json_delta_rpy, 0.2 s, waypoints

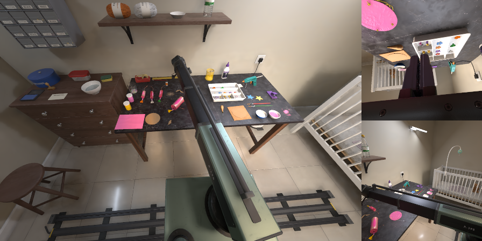R 877 50 202, 2 -55 -84, 100 3 0, 2. Base. Camera 30 166 759, 62 -3 -78, -5 -100 0

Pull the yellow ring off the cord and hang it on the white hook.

{"arm": {"position": {"x": 0.0, "y": 0.0, "z": 30.0}, "rotation": {"roll": 1.0, "pitch": 0.0, "yaw": 0.0}, "grip": 0.00}}
